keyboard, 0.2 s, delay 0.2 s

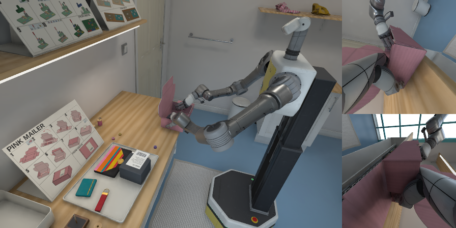R 109 824 1345, -78 59 22, -30 -4 -95, 0, tips 17 40 133, 24 53 135, 6 55 134, -11 55 132. L 35 822 1115, -57 78 27, -30 11 -95, 4, tips 17 -41 132, 25 -60 134, 6 -62 133, -11 -65 130. Base. Camera 851, 4 55 83, 100 -7 0

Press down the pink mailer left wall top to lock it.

L> a1 f8 s1 i1 j4 x4
